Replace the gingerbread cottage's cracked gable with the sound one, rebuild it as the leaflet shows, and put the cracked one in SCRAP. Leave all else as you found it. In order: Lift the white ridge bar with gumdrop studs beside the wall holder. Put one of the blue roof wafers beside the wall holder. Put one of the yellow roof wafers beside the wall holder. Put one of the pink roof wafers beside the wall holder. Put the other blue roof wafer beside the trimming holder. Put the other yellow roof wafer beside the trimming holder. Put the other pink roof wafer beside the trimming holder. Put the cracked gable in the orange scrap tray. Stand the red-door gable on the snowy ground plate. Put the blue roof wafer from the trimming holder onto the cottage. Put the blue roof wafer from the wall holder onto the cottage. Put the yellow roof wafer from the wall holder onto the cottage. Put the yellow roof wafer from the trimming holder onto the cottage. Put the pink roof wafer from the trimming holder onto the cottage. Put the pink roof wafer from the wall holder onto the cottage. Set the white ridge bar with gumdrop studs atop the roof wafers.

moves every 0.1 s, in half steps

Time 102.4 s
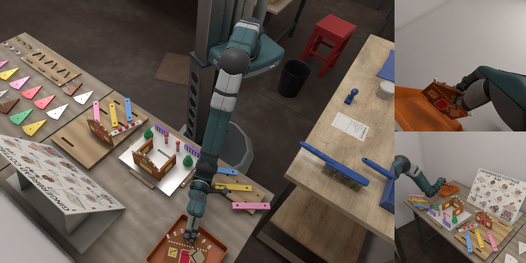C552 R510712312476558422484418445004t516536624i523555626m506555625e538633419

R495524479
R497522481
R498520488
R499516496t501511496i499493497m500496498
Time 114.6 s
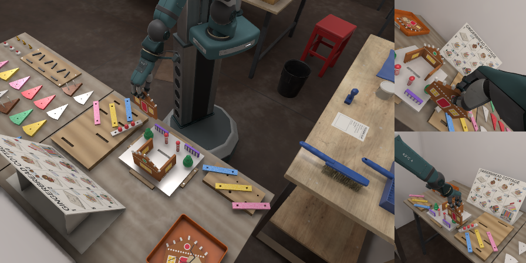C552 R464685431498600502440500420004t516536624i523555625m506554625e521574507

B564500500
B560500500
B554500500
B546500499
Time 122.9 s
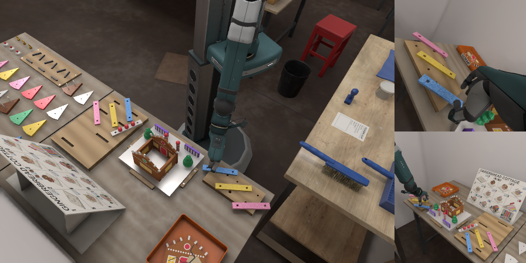C552 R534722382499600501477501403019t516522606i517569607m506543572e546590446

R536514491t500498500i500501500m500500502
Rt501501500i500502500
R506502499t500500501
R502500500500500500500
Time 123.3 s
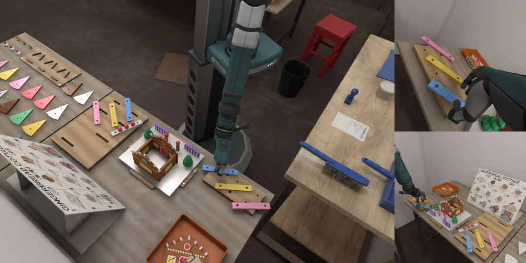C552 R538724381500600500479500402020t517522606i517571607m506543574e548591444

R502500500i500500501
hold
hold
R502500500
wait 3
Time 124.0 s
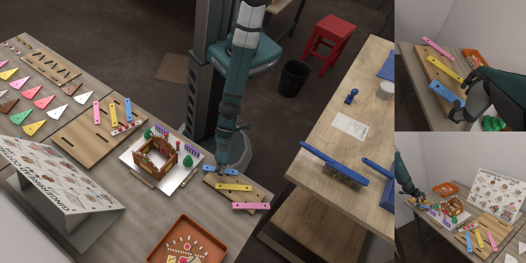C552 R539724381500600500480500402020t516523607i517571608m506543574e548591444

R500514500t500499500
R498528498
R498534498
R498532498
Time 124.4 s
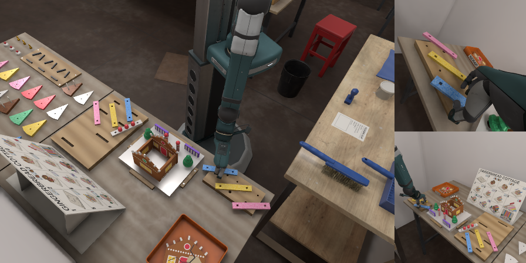C552 R538730381500600500480500402020t516522607i517571608m506543574e547594441

R500524500500500500500
R500518500
hold
hold
Rt501505499i500495500
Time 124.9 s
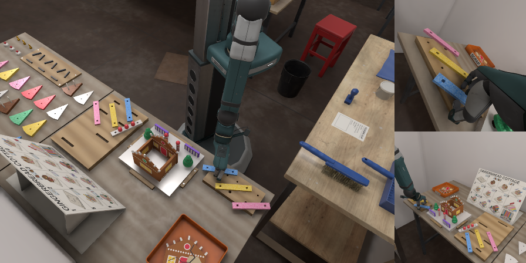C552 R538733381500600500480500402020t516522607i517571607m506543574e547597438

hold
Rt501505500
Ri500495500
hold
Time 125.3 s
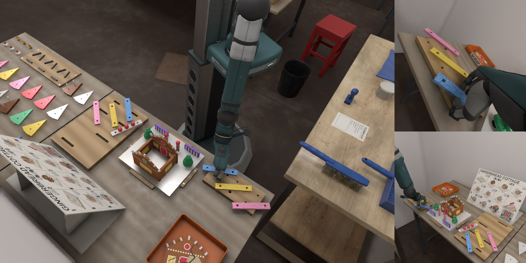C552 R538733381500600500480500402012t517527606i517566607m506543574e547597438

Rt500502500i500496501
Rt500503500i500495501
Rt500499500i500499500
Rt500501499i500498499m500500499
Rt500503498i501496498m500500497
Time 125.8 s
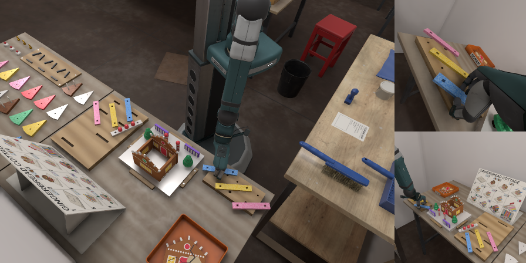C552 R538733381500600500479500402011t517527607i518563608m506543574e547597438

Rt500505498i501495498
Rm500500497
Rt500505498i501493497m500500497
Rm500500497
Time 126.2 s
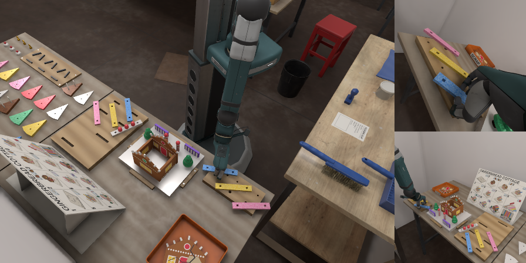C552 R538733381500600500480500402009t517529606i518563608m506543570e547597438

Rm500500497
R500500500
R500494500m500500497
R498482500502500500500
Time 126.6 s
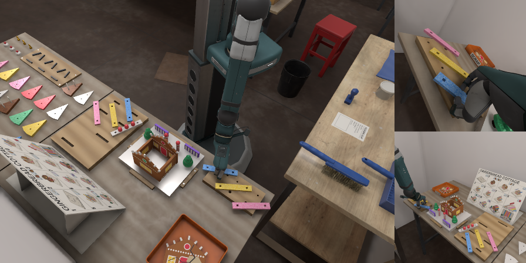C552 R538732381500600500480500402009t518530606i518563608m506543567e547597438

R494464499504498503500i501493497m501500497
R486452496507494505500
R475458494513486510500
R463470491518478515500m500501499
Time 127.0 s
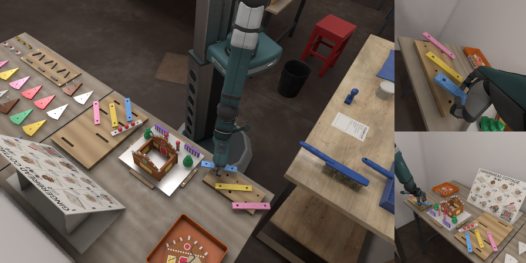C552 R535724380496600506485505401008t518530606i518563608m507543564e547591444

R457478490522474515500
R457480490522474515500
R455478491522472513500
R455480491523472511500
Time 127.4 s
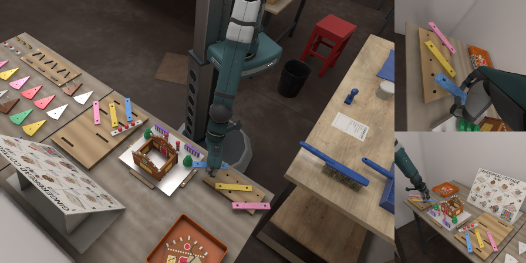C552 R526720379482597519503520402009t518530606i518563608m507544563e544590445

R455482491523472509500
R453482491523470509500
R455482491521470507500
R454482493521470507500
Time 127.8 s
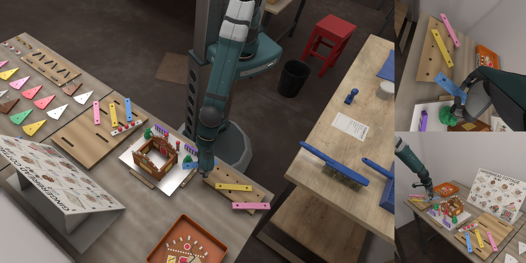C552 R517716378472592529519535408009t518530606i518563608m507544563e541592444

R454480493520470505500
R454482493520468503500
R453482493520468501500
R453482493520468501500
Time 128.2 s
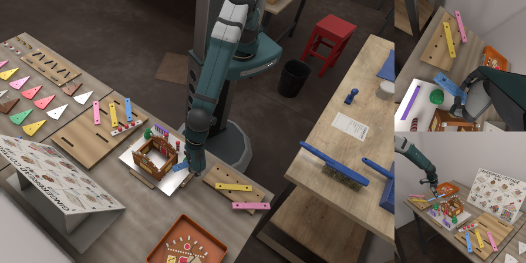C552 R506711376461585535540550423009t518530606i518563608m507544563e537596442

R454480493518468499500
R454482493519468497500
R454488495517470496500
R456498500515474496500
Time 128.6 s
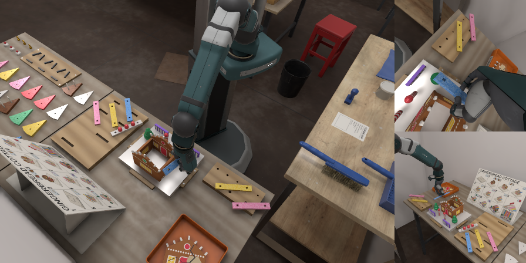C552 R496708375454581536557558442009t518530606i518563608m507544563e532602439

R465510507508484497500
R476520511504494499500
R487516506
R496508501
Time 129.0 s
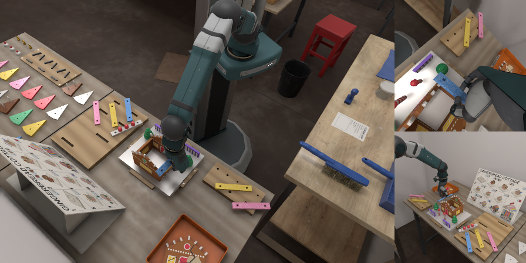C552 R491710376452580536562560449009t518530606i518563608m507544563e529606437

hold
hold
R499502504500498500500
R497506506500496500500
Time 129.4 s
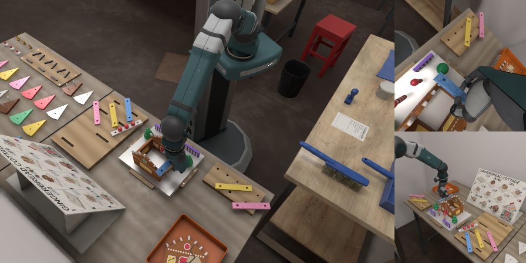C552 R490711377452580536562560450009t518530606i518563608m507544563e529606437

R497506506
R497504504
R498504502
R496506501
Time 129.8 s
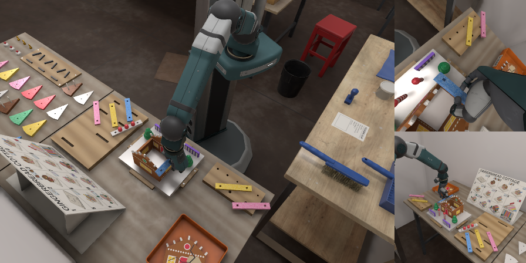C552 R490712377452580535563560450009t518530606i518563608m507544563e528606437

R496506501
R498504502
R500502502
hold
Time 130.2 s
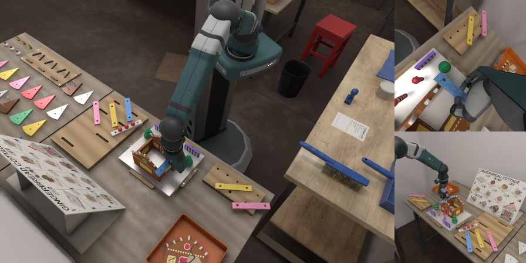C552 R489713378452580535563560450009t518530606i518563608m507544563e528606437

hold
R498504502
R495506503t500503499i501494497
Rt500501500i500498499
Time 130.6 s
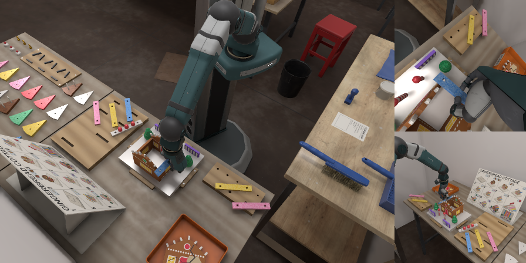C552 R488714378452580535563560450009t518530607i518563608m507544563e527607437

Rt500499500i500501500
R500500500t500497500i500503500
Rt499494500i499505500
Rt499492501i499507500m500499505
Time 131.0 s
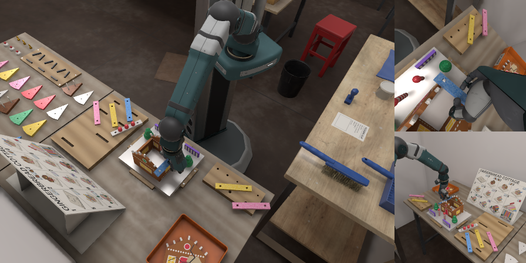C552 R488714378452580535563560450014t518526607i517566608m507544563e527607437

Rt499496500m500499507
Ri500502499m500499507
R502496498t500500499i500502499m499500506
R509478495500502500500
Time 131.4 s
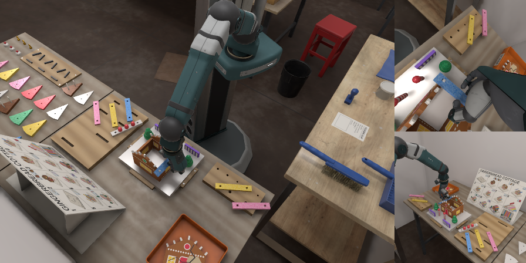C552 R489713378452580535563560450020t517522607i517572607m506543572e527607437

R513460494498506500500i500501500m500501503
R500454512496518501500
R481462534492530503500
R467472546490536503500
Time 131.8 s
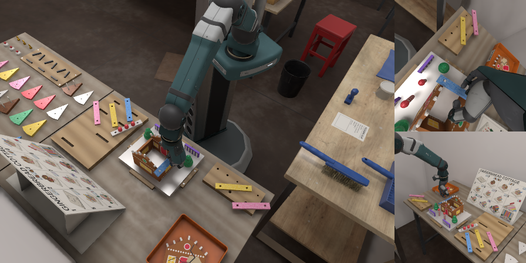C552 R487705382456581539553558438021t517522606i517572607m507544574e529600442

R465478547490536503500
R465484547490536503500
R467490548490536503500
R465494547490536503500
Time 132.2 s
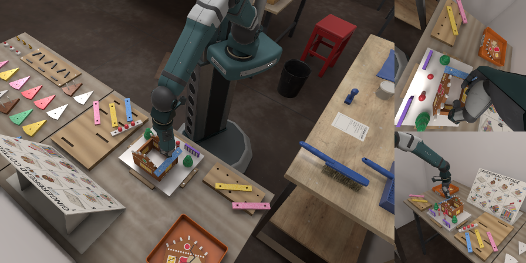C552 R481702392465583543533554422021t517522606i517572607m507544574e527593450

R465496547487536504500
R465500547487536504500
R464504549490538503500
R465506547490536503500
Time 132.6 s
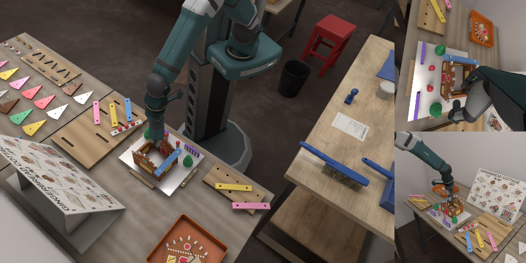C552 R474702402476586544508547412021t517522606i517572607m507544574e525589457

R465508547488536502500
R464510549488536502500
R464512549488536502500
R465514547488536502500
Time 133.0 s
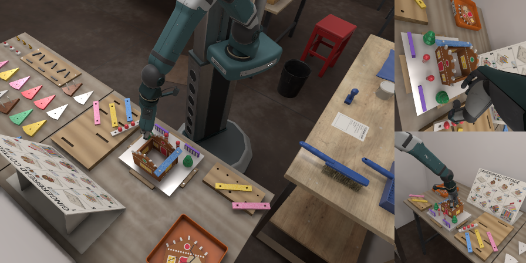C552 R467705412486590541483539409021t517522606i517572607m507544574e522587463

R464516549488536502500
R464518549487536504500
R464518549487534504500
R466520550487534504500
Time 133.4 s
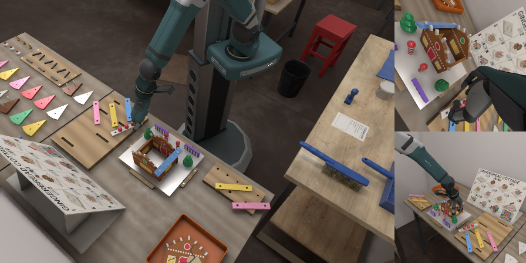C552 R460709422494593535459530414021t517522606i517572607m507544574e519586467

R466522552485536504500
R466522552485536504500
R466522552486536502500
R466522552486534502500
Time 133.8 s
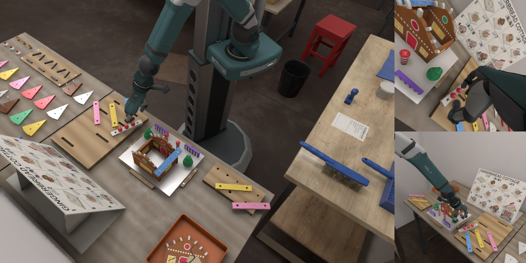C552 R453714432500597526436520425021t517522606i517572607m507544574e515587471

R464522551485534504500
R466524554485534504500
R466524554485534504500
R466524554483534506500
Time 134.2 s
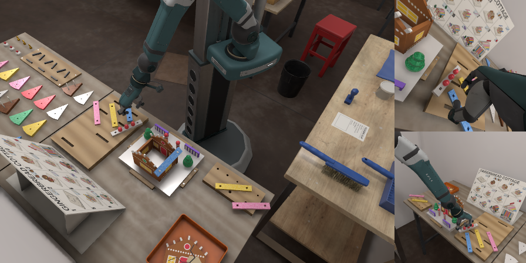C552 R446719442503599514419511442021t517522606i517572607m507544574e510589475

R466524552483534506500
R468522550485532506500
R471520548485530504500
R478516537489522504500
